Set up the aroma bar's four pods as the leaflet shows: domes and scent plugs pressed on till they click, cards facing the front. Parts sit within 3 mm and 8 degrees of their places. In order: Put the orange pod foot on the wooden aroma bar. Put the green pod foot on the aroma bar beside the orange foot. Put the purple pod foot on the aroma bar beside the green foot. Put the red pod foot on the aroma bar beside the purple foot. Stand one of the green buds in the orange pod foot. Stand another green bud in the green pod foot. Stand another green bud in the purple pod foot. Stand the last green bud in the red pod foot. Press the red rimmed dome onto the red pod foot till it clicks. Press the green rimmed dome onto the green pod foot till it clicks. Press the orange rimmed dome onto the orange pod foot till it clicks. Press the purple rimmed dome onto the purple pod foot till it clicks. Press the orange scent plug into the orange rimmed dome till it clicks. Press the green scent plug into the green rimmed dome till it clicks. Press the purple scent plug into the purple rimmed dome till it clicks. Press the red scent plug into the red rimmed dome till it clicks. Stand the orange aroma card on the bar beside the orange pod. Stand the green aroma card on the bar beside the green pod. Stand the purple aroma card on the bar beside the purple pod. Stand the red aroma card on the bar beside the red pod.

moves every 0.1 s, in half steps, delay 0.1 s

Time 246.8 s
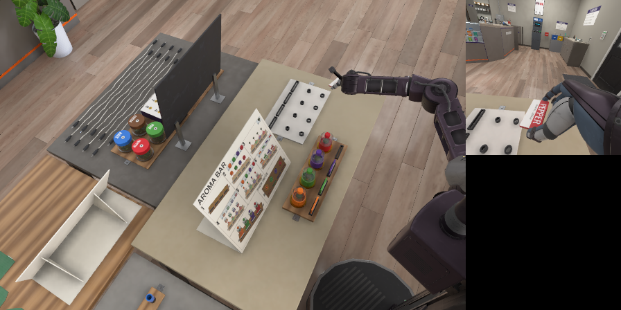C557 R585753493467585541575497566037t513506605i513573606m505538552r491535547l482536543e640704425

R505522476480472482500
R505520476480472482500
R504518473480472482500
R503518475481472484500
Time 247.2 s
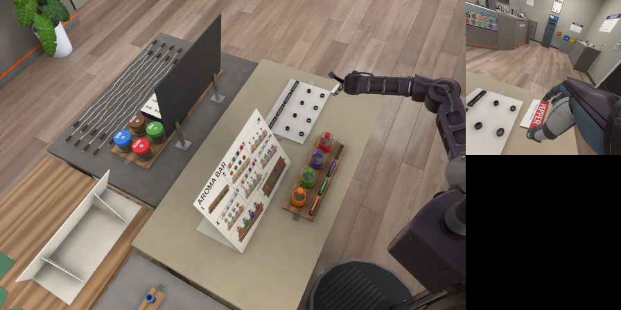C557 R586758489472593525562497578037t513506605i513573606m505538552r491535547l482536543e642705425

R504514478484476488500
R504510482487480490500
R503508484489482490500
R501510483489480490500
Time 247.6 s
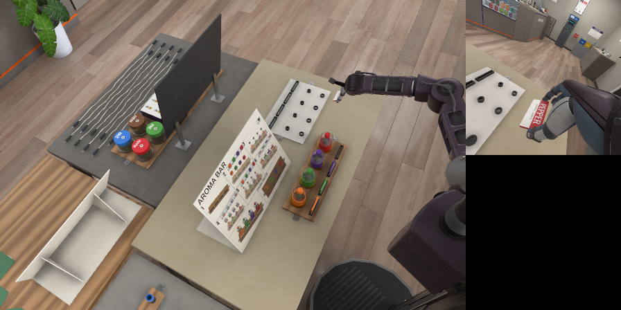C557 R588761484479597510547501588037t513506605i513573606m505538552r491535547l482536543e644705425

R503512479487476490500
R506512474485472489500e512494499
R505512471484470488500
R504510473485470489500
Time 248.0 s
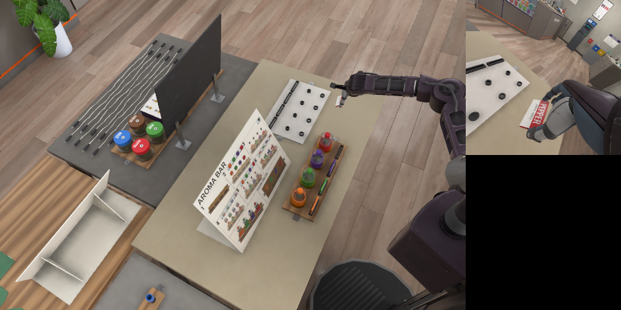C557 R589764480486599498532506594037t513506605i513573606m505538552r491535547l482536543e646705425

R504510478486472491500
R504508482490478493500
R504506482492480494500
R502504481492480494500
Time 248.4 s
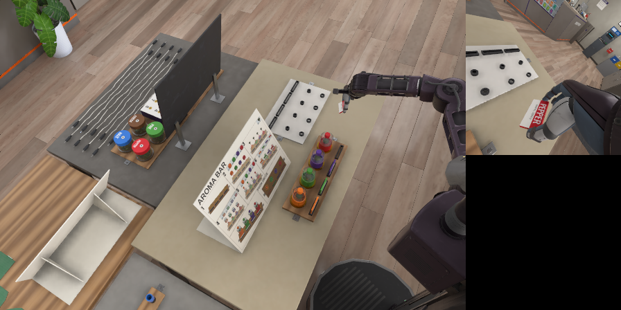C557 R590766475494599487514514598037t513506605i513573606m505538552r491535547l482536543e648705425

R503506479489476495500
R505508476487472494500
R504506478489472495500
R503504479493476497500
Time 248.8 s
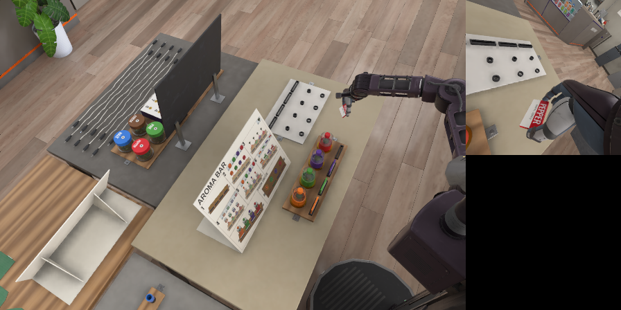C557 R591768471501598479498521598037t513506605i513573606m505538552r491535547l482536543e650705425

R504504482493480497500
R504504482493480497500
R502504481491474496500
R504504478491470496500e510498498
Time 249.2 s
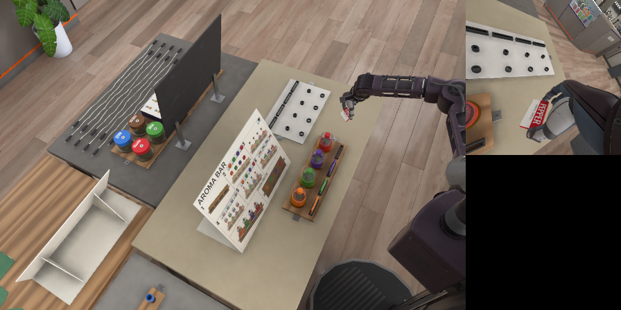C557 R592769468508596475483526595037t513506605i513573606m505538552r491535547l482536543e652706425

R503504479493472497500e511494496
R504502482495476497500e510500498
R503500484494480499500
R503500484494480499500
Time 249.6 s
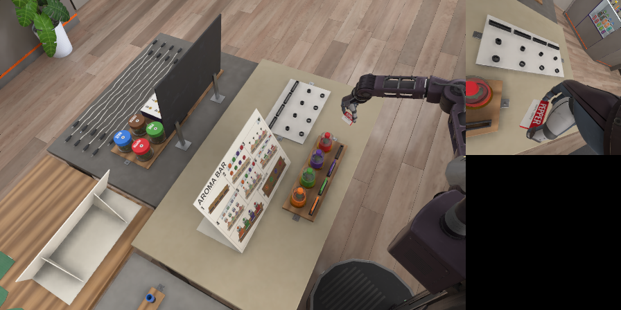C557 R593770464516595472466532588037t513506605i513573606m505538552r491535547l482536543e654706425

R503502484496480500500
R502502486496480500500
R501500485496480500500
R501500485496480500500
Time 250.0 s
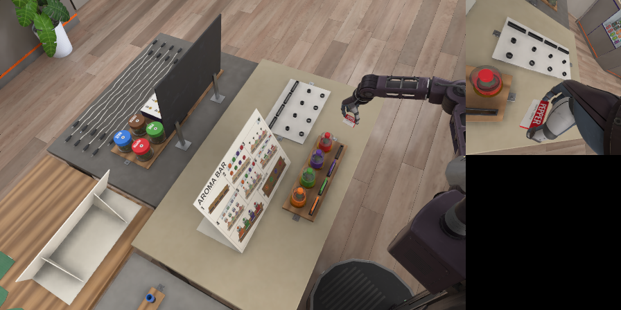C557 R594771461520594471453535581037t513506605i513573606m505538552r491535547l482536543e656707424

R502502481496474500500
R506502478496468500500
R505502476495464502500
R505500476494462504500
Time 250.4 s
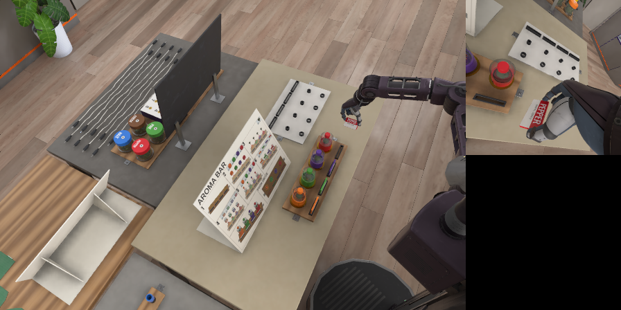C557 R595771458525593472439537570037t513506605i513573606m505538552r491535547l482536543e658708424

R505500476494460504500
R503500475496460505500e515502496
R502500477497460507500e515502496
R501498478498462508500
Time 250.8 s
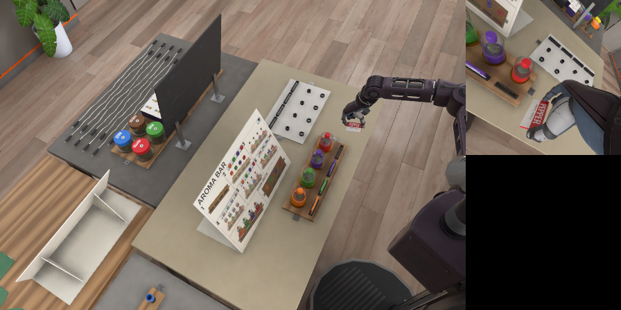C557 R596772454530592477421538549037t513506605i513573606m505538552r491535547l482536543e660709424

R501498478498462508500
R501498478499462511500
R500498480499462511500
R500498480501462512500
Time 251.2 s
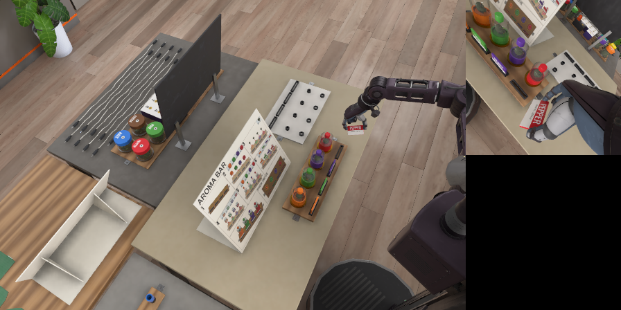C557 R597772450529594484409533525037t513506605i513573606m505538552r491535547l482536543e664711423

R500496482503462512500
R500496482503464512500
R498496481505464513500
R498496481504466515500
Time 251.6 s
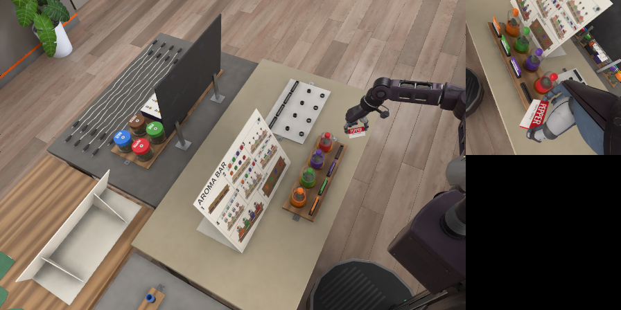C557 R597771447524597493403524499037t513506605i513573606m505538552r491535547l482536543e667713422

R497496483506466516500
R496494485506468516500e512500494
R497496488507472514500e511502496
R498494490506478512500
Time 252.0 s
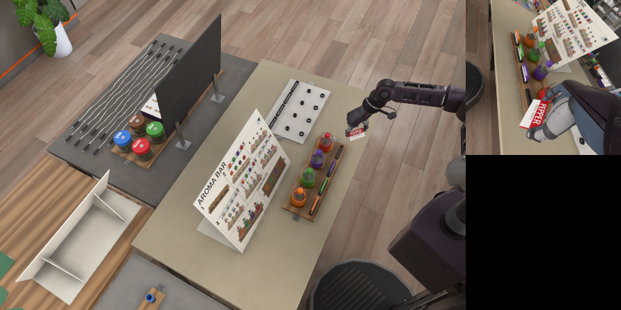C557 R596771444514599501404514476037t513506605i513573606m505538552r491535547l482536543e669714421

R498496490505482509500
R496496489506482510500
R494494488507476514500
R494492488509474518500
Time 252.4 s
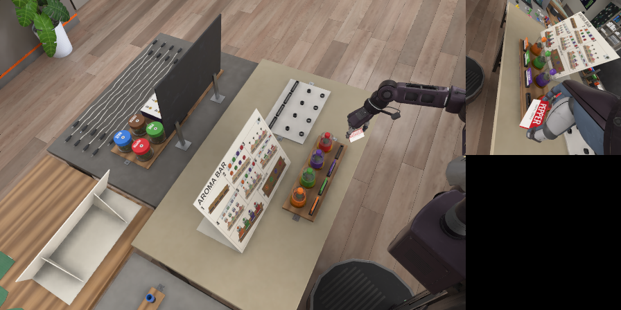C557 R595770443506600507408508463037t513506605i513573606m505538552r491535547l482536543e671715420

R496494489510476516500
R495494491509480513500
R495494491506484512500
R495494491507484512500
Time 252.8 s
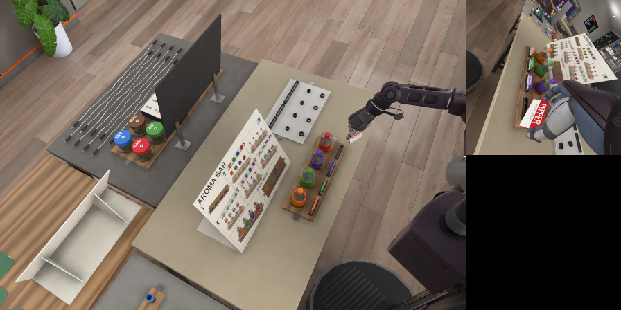C557 R594769441493599513415501448037t513506605i513573606m505538552r491535547l482536543e674717420

R494492490511480514500
R494490490514476518500
R494490490512478517500
R494492493509482513500
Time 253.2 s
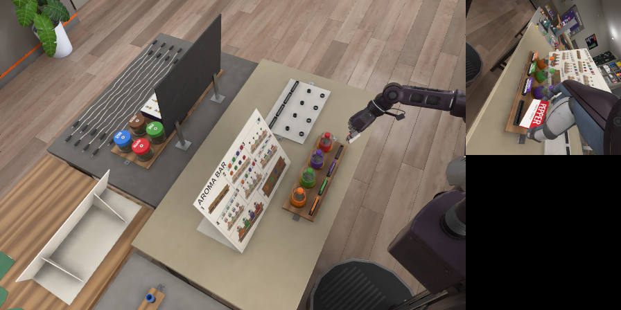C557 R593767440480596518423496436037t513506605i513573606m505538552r491535547l482536543e675718419

R494494493509486513500
R494494493509486513500
R494490493512484517500
R493488492515480520500
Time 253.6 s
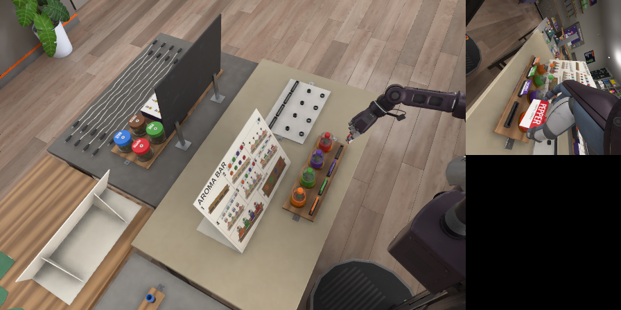C557 R591766439468592522432494427037t513506605i513573606m505538552r491535547l482536543e677719418

R491486491520478523500
R491484491522476524500
R491482491523478526500e515500492
R491486491522480524500
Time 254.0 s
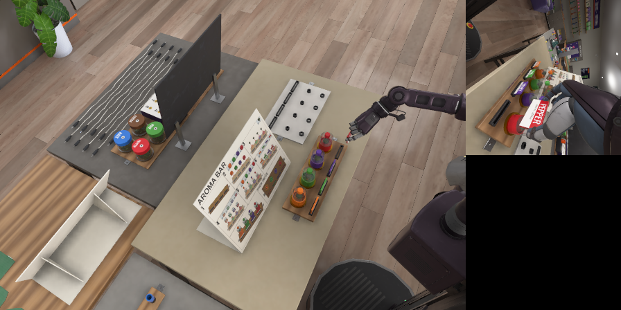C557 R589763438451583527445494417037t513506605i513573606m505538552r491535547l482536543e680721416

R491514496515488516500
R488546501
R487568505
R489574504
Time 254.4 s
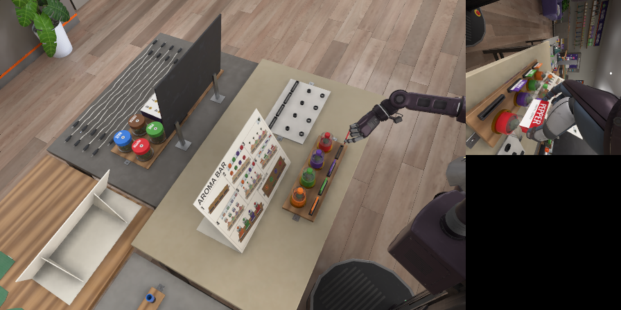C557 R587765437438573530453497412037t513506605i513573606m505538552r491535547l482536543e680722416

R493568501
R496558500
R496534498
hold
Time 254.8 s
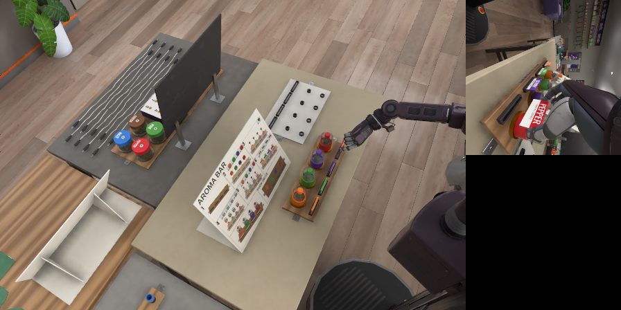C557 R585779438439573529453496412037t513506605i513573606m505538552r491535547l482536543e677728417

hold
hold
R496512498
R496524500
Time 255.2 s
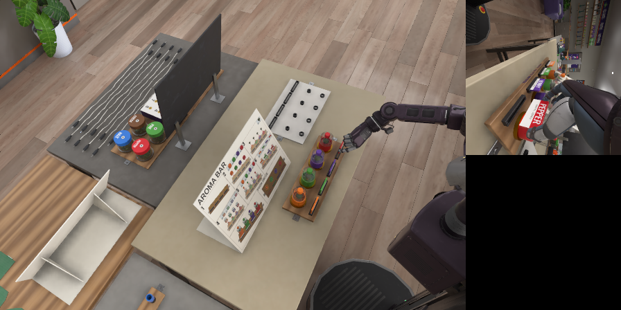C557 R585781438439573529453496412037t513506605i513573606m505538552r491535547l482536543e677729417

R496522498
Rt500512499i501487500r500501500e497500501
R499502497
hold
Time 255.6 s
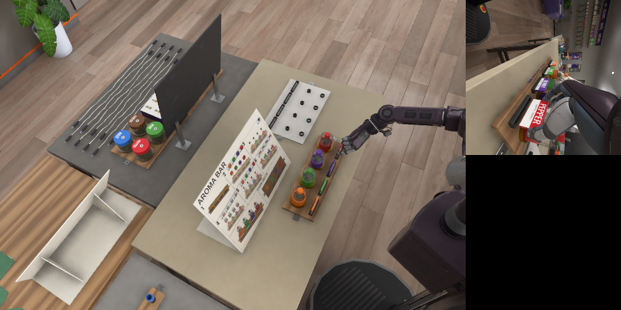C557 R585785438439573529453496412037t513506605i513573606m505538552r491535547l482536542e675731417

hold
hold
hold
R501500498493500506500
R504504497488500512500
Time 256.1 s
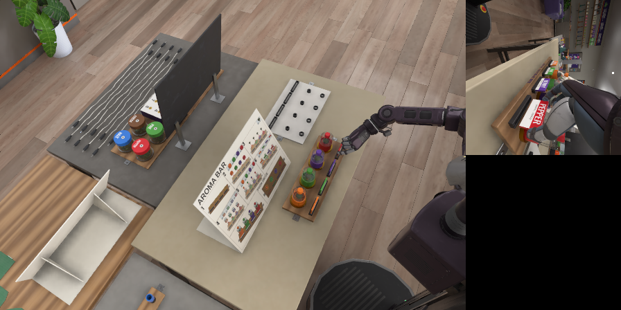C557 R585785438438573529453496412038t512506605i513573606m505538552r491536547l482536542e675731417

R504504497490502511500
R501504498
R499506497499500502500
R497510496
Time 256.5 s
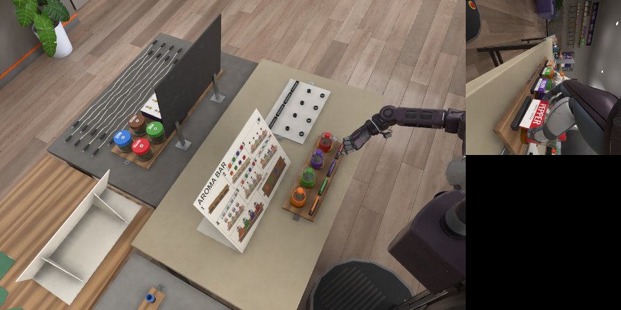C557 R585786438434571526453488413038t512506605i514573606m505538552r491536547l482536542e676733416

R498508499
R500504500501500498500
R499502497509500495500
R498504495515500492500
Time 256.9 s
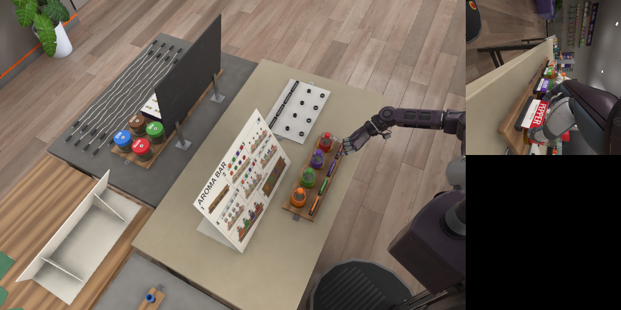C557 R585787438435571525453489412037t512506605i513573606m505538552r491536547l482536542e675734416

R498508495512500493500
R499510497
R499508497
Rt502512499i500487499
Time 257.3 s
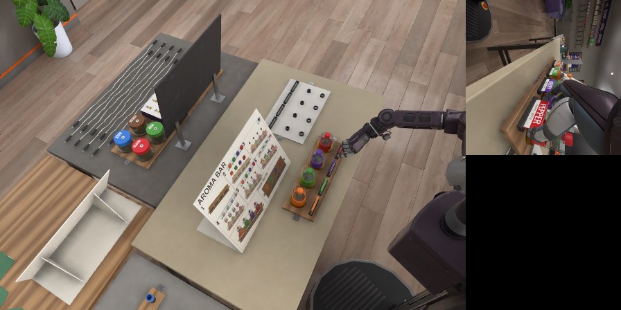C557 R585789438437572530453496412037t512506605i513574606m505538552r491536547l482536542e675733416

hold
hold
hold
hold
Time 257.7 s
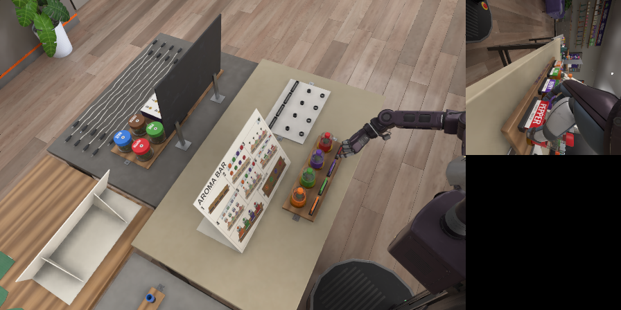C557 R585789438437572530453496412037t513506604i513573605m505538552r491536547l482536542e675733416

hold
R498500499
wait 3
Rt500506500i500494500
Rt501500500i500499500
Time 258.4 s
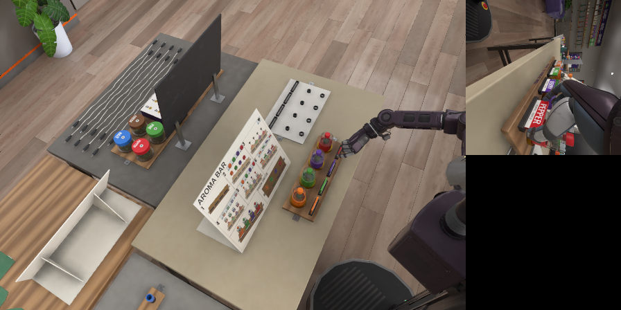C557 R585789438437572530453496412037t513506604i513573605m505538552r491536547l482536542e675733417

Rt500498500i500502500
Rt500496500i500504500
Rt500494500i500506500m500499502r500500501l500499501
Rm500499505r500497503l501498503
Rt500497500i500502500m500500506r500498505l501498505
